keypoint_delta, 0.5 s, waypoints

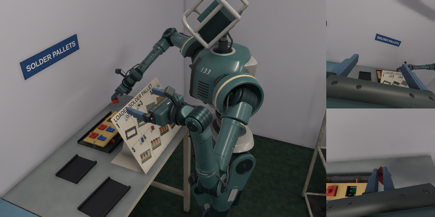R -313 931 1578, -67 72 19, 28 0 96, 13. L -82 528 859, -77 7 63, 62 -10 78, 110. Base. Camera 1041, -2 55 84, 100 4 0

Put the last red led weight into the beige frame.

R489512439514500419485500395 L500500500 B500500500
